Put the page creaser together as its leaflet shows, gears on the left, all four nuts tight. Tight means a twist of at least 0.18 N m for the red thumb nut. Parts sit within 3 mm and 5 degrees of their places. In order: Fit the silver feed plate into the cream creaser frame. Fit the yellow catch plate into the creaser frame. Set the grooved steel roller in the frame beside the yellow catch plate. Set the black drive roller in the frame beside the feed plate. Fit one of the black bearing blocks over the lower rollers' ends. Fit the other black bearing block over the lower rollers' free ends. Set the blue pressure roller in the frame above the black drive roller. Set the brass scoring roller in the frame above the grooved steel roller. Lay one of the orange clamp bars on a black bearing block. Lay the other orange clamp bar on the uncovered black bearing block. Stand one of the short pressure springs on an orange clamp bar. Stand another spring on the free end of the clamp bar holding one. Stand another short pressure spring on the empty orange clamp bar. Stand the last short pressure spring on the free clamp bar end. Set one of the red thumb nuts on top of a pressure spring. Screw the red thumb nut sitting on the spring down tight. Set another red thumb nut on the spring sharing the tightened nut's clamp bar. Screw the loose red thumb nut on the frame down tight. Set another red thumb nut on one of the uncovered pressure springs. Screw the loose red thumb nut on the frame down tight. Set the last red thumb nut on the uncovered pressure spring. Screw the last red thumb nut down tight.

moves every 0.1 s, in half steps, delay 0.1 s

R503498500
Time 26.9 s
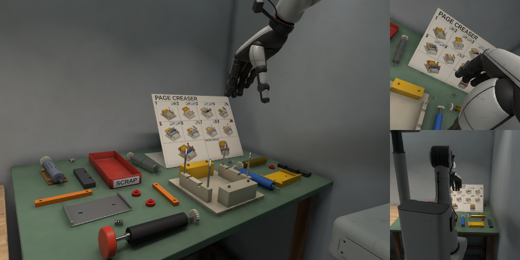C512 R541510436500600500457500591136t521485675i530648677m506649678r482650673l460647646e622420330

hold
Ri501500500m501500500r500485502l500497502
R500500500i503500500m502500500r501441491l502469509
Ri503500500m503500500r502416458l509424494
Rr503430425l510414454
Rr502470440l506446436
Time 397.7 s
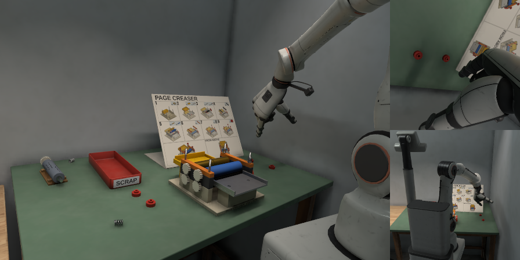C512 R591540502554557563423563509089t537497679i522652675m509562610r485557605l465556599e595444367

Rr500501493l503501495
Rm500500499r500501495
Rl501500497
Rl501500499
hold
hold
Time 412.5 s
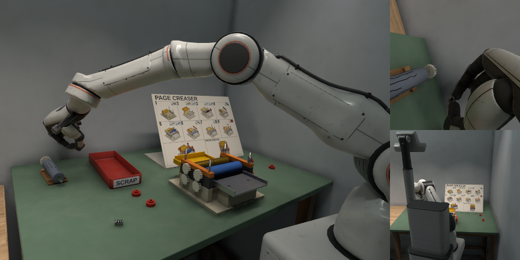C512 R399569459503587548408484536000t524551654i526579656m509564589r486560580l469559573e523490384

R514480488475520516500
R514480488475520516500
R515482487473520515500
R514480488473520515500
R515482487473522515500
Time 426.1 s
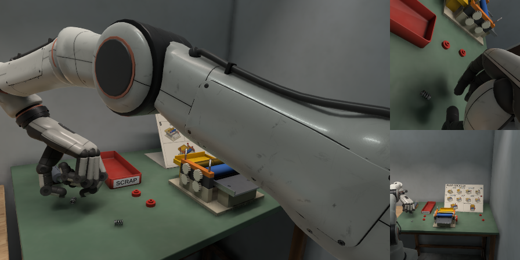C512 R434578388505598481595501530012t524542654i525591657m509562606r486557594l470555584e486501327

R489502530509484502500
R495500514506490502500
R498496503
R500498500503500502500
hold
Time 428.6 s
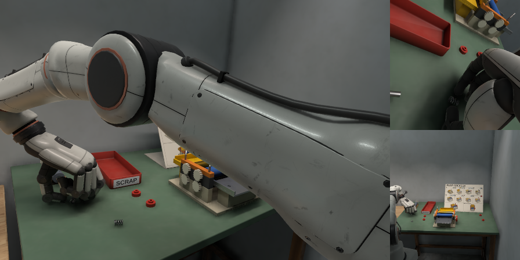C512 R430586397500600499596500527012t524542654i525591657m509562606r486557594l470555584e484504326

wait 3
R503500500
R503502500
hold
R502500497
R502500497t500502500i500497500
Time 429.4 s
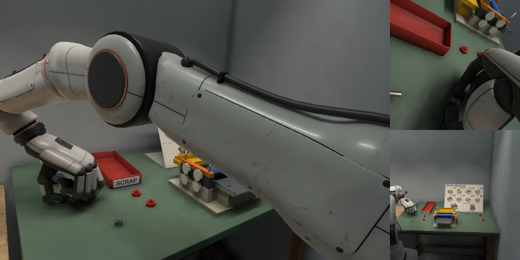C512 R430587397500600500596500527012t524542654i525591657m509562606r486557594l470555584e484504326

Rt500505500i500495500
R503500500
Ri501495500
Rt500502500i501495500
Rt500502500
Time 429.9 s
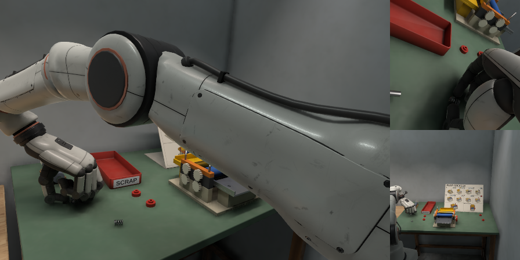C512 R430587397500600500596500527005t524547654i525586656m509562606r486557594l470555584e484504326

Rt500503500i500496500
Rt500503500i500496500
Rt500504500i500496501
Rt500500499i499500500
R501500498t500502498i500498498m500500497r500500498l501500498
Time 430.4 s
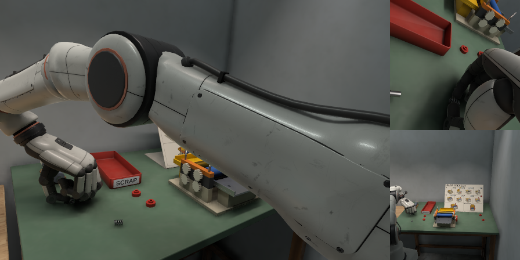C512 R430587397500600500596500527000t524550655i526580656m509562606r486557594l470555584e484504326

Rt501504497i501497497m500499495r500500496l501501496
Rr500500496
Rt501504499i501496499m500500495r500500496l501501496
Rm500500495r500500496l501501497
Rr500500496l501501497
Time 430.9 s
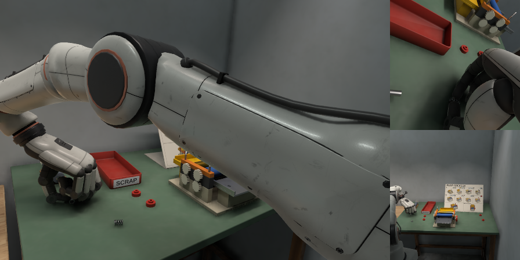C512 R430587397500600500596500527000t525551653i526579655m509561600r486557589l470556580e484504326

Rt500504499m500500496r500501496l500501497
R503496500i500496499m500500496r500501496l500501497
R503490500m500500496r499501496l500501497
R504480498t500505499m500501496r499501496l500501497
R504462498
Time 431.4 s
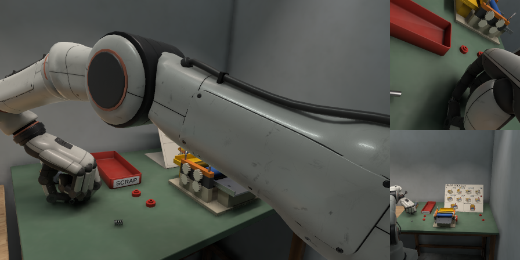C512 R430586397500600499596500527000t524552654i526579656m509561593r486558583l470558575e484504326

R506448499498496499500i501495498m500502498r500502498l500501498
R513448503492486494500
R521458506485474491500
R525466507483470489500t501505498m500501499r499502499
R526470505483470489500
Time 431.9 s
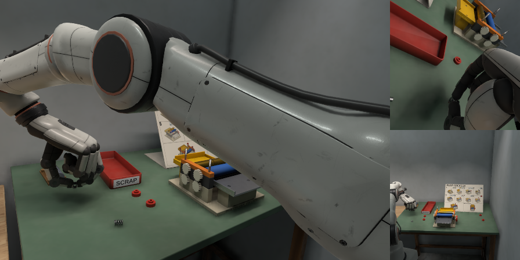C512 R432575397504600494593499537000t524552654i526579657m509563590r486560580l469560572e486499326

R526472505483470489500
R526472505481468488500
R526476505483468486500
R525476507484470488500
R526478505484472488500
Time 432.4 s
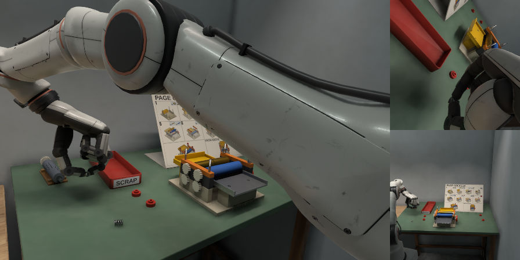C512 R440568398519596480577498563000t524552654i526579657m509564589r485561579l469560572e489494326

R526478505483472486500
R525480504481472485500
R525480504483472486500
R523482503481470485500
R525482504481472485500
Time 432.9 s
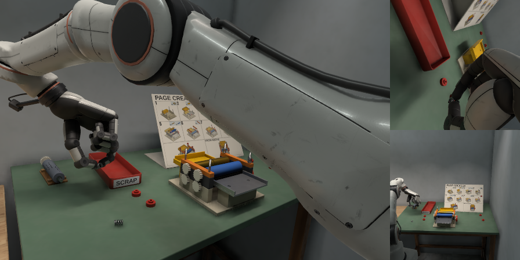C512 R447562399538588471557503582000t524552654i526579657m509564589r485561579l469560572e491491326

R525486504481474485500
R526486502481474485500
R524486501481474485500
R524488501479474484500
R525488504481474482500
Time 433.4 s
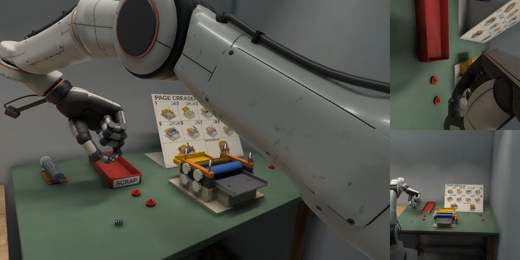C512 R454557400558575468535513593000t524552654i526579657m509564589r485561579l469560572e492490327

R525490504481474482500
R524490501479476484500
R524492501478476483500
R524494501479476481500
R523494500479478481500
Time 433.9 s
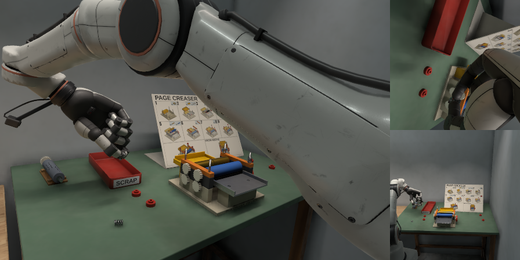C512 R462554401577557471515529595000t524552654i526579657m509564589r485561579l469560572e492489327

R523492500478478480500
R523496500478478480500
R524496498478478480500
R524496498478480480500
R524496498478480480500
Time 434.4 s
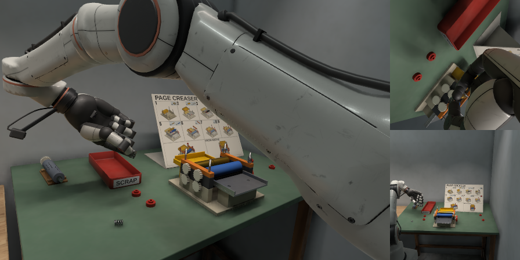C512 R468552402591535479502547588000t524552654i526579657m509564589r485561579l469560572e492489327

R524498501476482479500
R523496500475482480500
R524498498475482480500
R524496498476482479500
R524498498476484479500
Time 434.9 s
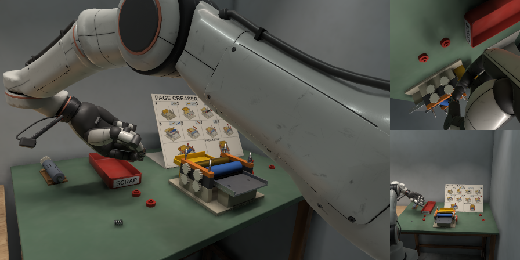C512 R475550402599512491499567574000t524552654i526579657m509564589r485561579l469560572e492489326

R524500498476484479500
R524500498476484479500
R524498498474484478500t501504499i501494497
R524498498474486478500
R525498497474486478500
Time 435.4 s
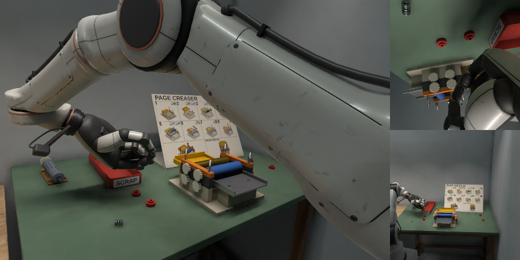C512 R481549403599490507504583556000t524552654i526579657m509564589r485561579l469560572e493488326

R525498497473486479500
R522498497475488480500
R524500498474488478500
R525500497474488478500
R525500497474488478500
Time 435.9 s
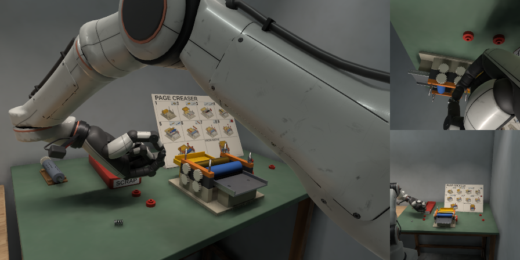C512 R486548404593473524517592535000t525552655i526578657m509564589r485561579l469560572e493486325

R522498497473490479500
R524498498472490478500
R525498497473490476500
R525498497474490478500
R525498497473492479500
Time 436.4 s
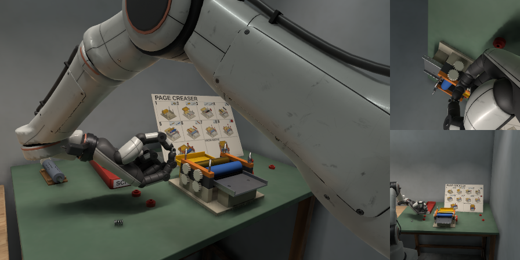C512 R492547404582463543535593513000t525552655i526578657m509564589r485561579l469560572e495484325

R525498497473492479500
R524498498473492476500
R525496497473492476500
R525496497472492478500
R525496497472494478500
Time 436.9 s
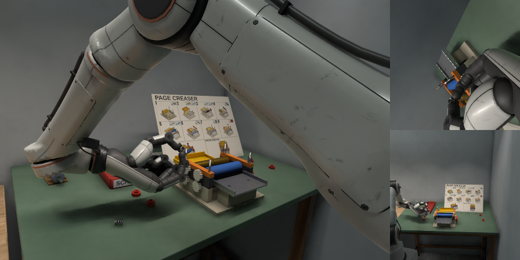C512 R498547405569460560554584493000t525552655i526578657m509564589r485561579l469560572e496481324

R524498498472494478500
R526498500472494478500
R526494500472494478500
R524494498472494478500
R525496497473496479500
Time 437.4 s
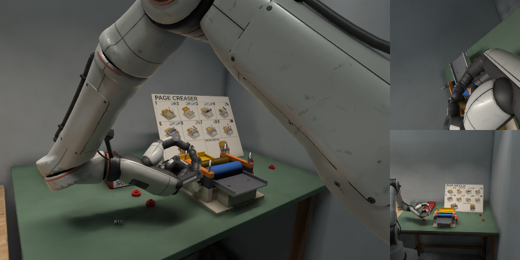C512 R503546405556466575572565476000t525552655i526578657m509564589r485561579l469560572e499477323

R524496498474496478500
R526494500472496478500
R526494500472496478500
R526494500472496478500
R524496501472496478500
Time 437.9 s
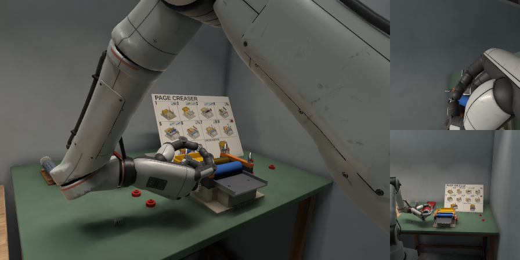C512 R509546406545478586585540466000t525552655i526578657m509564589r485561579l469560572e502473321

R526494500472498478500
R526494500473498479500
R523494500473498479500
R520494500475498480500
R516496499486500489500
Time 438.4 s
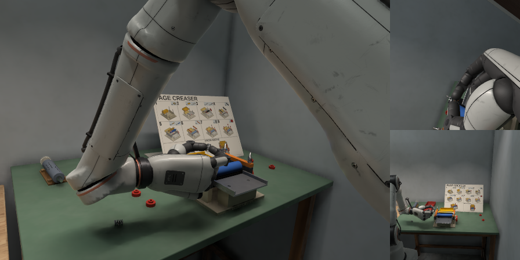C512 R515546406539494592592510462000t525552655i526578657m509564589r485561579l469560572e506469320

hold
hold
hold
R501498498500500500500
R503500500
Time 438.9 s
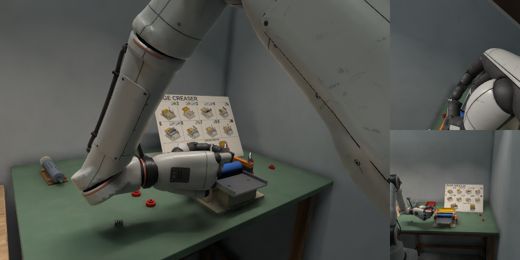C512 R516546406539498592592503461000t525552655i526578657m509564589r485561579l469560572e508468320

R506510499497500498500
R506520499494500495500
R506516499
hold
hold
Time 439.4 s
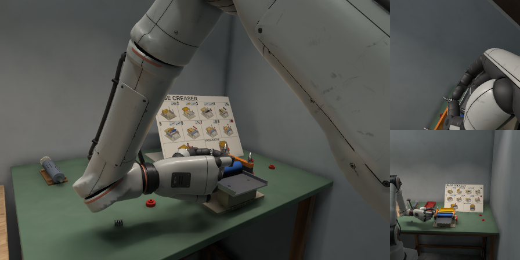C512 R517549407538500592592500462000t525552655i526578657m509564589r485561579l469560572e506470321

R501498498
hold
hold
hold
R501500498
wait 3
R502498501
R502500501500498500500
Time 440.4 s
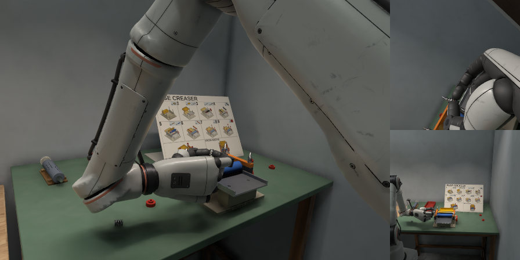C512 R517550406538500592592500462000t525552655i526578657m509564589r485561579l469560572e506470321

R502504504
R502504504
R502502504
R503502500
R503504500
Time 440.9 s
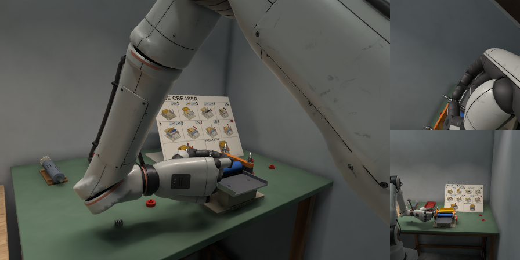C512 R517550408538500593593500462000t525552655i526578657m509564589r485561579l469560572e506471322

hold
R501502498
R502502497
R503502500
R503502500
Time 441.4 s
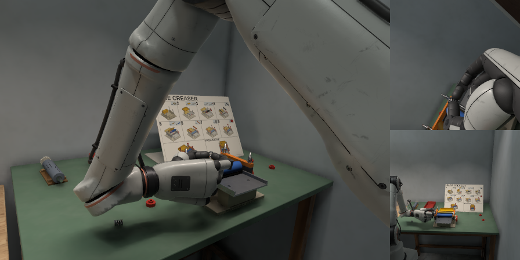C512 R517552408538500593593500462000t525552655i526578657m509564589r485561579l469560572e505471322

R501502498
R502502497
R504504498
R503508500
R501510498
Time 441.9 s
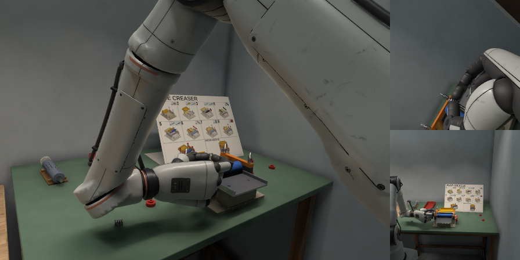C512 R517553408538500593593500462000t525552655i526578657m509564589r485561579l469560572e505472323

R502510497
R502508497
R501508498
R503510500
R503510500
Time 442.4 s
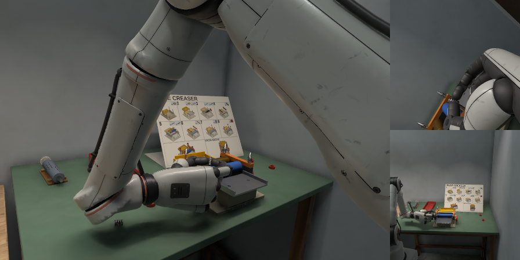C512 R516556407538500593593500462000t525552655i526578657m509564589r485561579l469560572e503474324

R503510500
R501508498
R501506498
hold
hold
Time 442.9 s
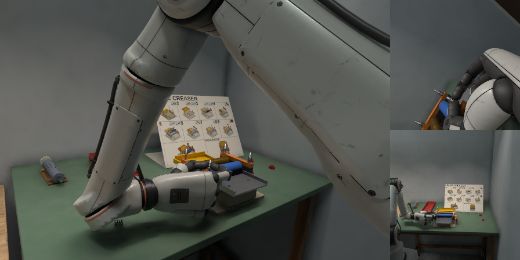C512 R516559407538500593593500462000t525552655i526578657m509564589r485561579l469560572e502476325

hold
Rt500502499i500497498
Rt499500500i500499500
Rt500499500i500501500
Rt500498500i500502500
Rt501498500i500503500
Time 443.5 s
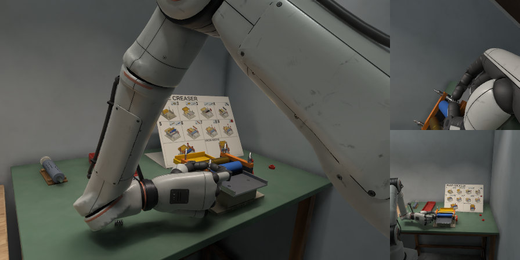C512 R516559407538500593593500462000t524551655i526579657m509564589r485561579l469560572e502476325

Rt501497500i500503500
Rt500496500i499507500m500498506r500498505l501498505
Rm500499508l500498505
Rm500499508r500498510l501497508
Rm499500509r500498507l500499505
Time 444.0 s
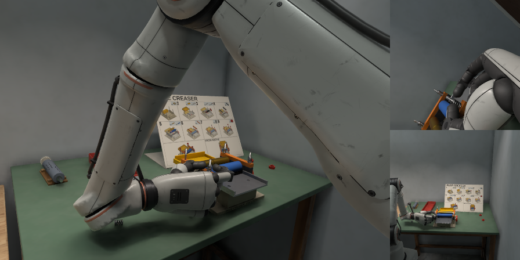C512 R516559407538500593593500462007t525546655i525586657m509562594r486559583l469558576e502476325

Rm499499508r500500505l500500504
Rt500501500m500500503r500500503l501500502
Rm500500503r500500503l501500502
Rl501500502
Rr500499502l500500502
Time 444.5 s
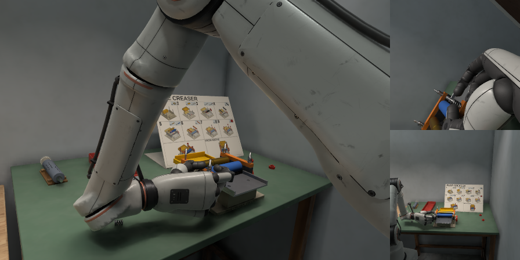C512 R516559407538500593593500462008t524546655i525588657m509562603r486558591l469556582e502476325

R502496497l500499502
R500490490
R498484483l501499501
R496480482
R491470473503500500500
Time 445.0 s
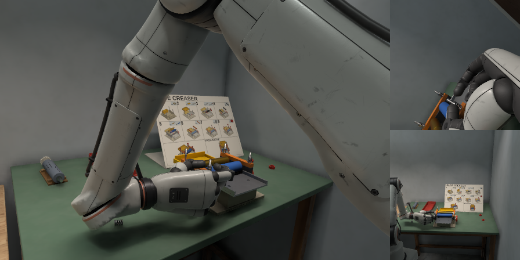C512 R516557406538500593593500462007t524546655i525588657m509561605r486557594l469555585e503474323

R485456458505498504500
R485460458510496510500
R491482475519496518500
R495500491524494524500t500497500i500503500
R494504495525492527500
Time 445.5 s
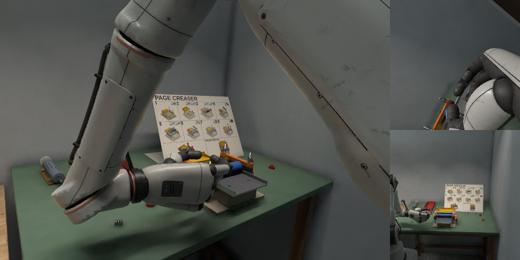C512 R512549397535495593593510465007t524546655i525588657m509561605r486557594l470555585e505468315

R494504495523494528500
R492506494522494527500
R491506493521494529500
R491506493519494530500
R489504494519494530500
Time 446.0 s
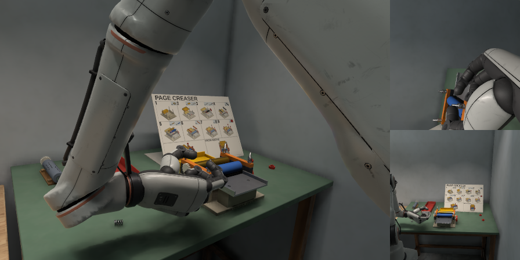C512 R509550396532482593588541477012t524543655i525591657m509562605r486557594l470555585e504467313

R489504494519496530500
R488504493517496531500
R486506495517496531500
R485506493517498531500
R485504493515498532500
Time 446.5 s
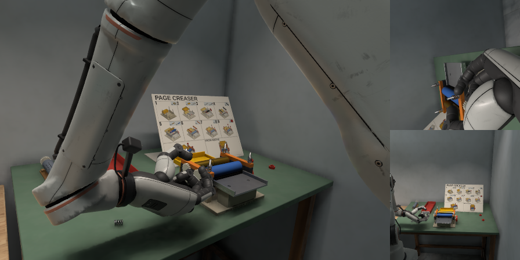C512 R505552394535473590573568491012t524543655i525591657m509562605r486557594l470555585e505465310

R485504493515498532500
R486504492515500532500
R483504492515500532500
R485504493514500534500
R485504493514500534500
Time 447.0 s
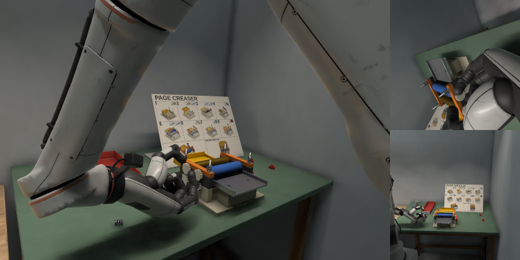C512 R501553392543471585551586503012t524543655i525591657m509562605r486557594l470555585e506463307

R483504492514502534500
R483504492513502533500
R482504494511502534500
R485504493511504534500
R485502493511504534500
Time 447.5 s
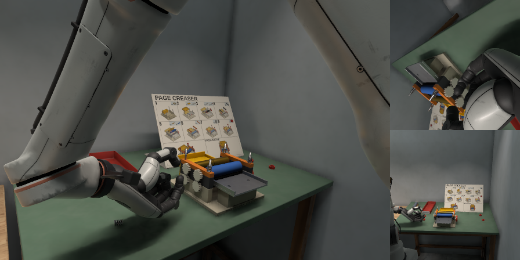C512 R496555390555475580519597517012t524543655i525591657m509562605r486557594l470555585e509460304

R482502494511504534500
R483504492509506535500
R483504492509506535500
R483502492509508535500
R485502493509508535500
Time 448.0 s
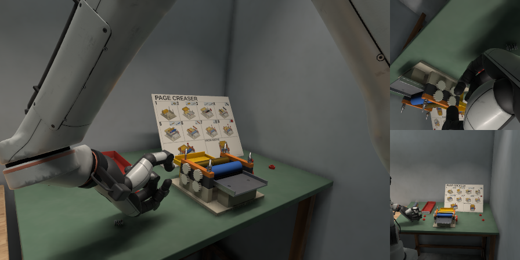C512 R491557387566487574488595528012t524543655i525591657m509562605r486557594l470555585e512457301

R484502495509508535500
R485502493509508535500
R485502493507510536500
R485504493506510535500
R485504493506512535500
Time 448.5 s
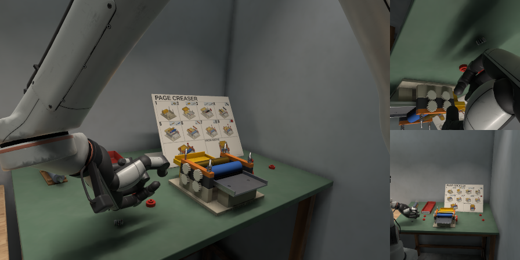C512 R486559385574504567461584538012t524543655i525591657m509562605r486557594l470555585e516454299

R485504493504512534500
R486502495504512534500
R486502495504512534500
R486504495503514535500
R488504496503514535500
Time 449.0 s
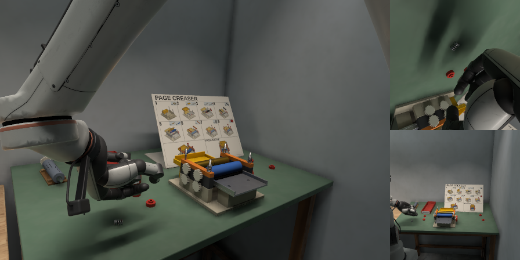C512 R481562383577525559442566548012t524543655i525591657m509562605r486557594l470555585e520452297

R488504496503514532500
R489504494503516532500
R489504494501516534500
R491506495500516533500
R491506495500518533500
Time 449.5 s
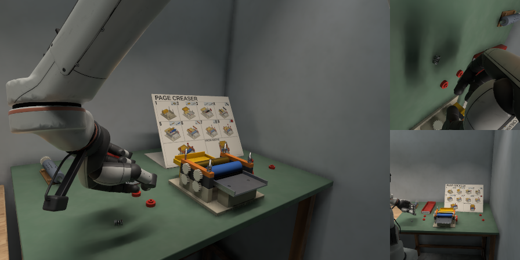C512 R477565381573548548432544559012t524543655i525591657m509562605r486557594l470555585e524450296

R490506497500518533500
R492506497500518533500
R492508497498518532500
R494508498497520530500
R494508498497520530500
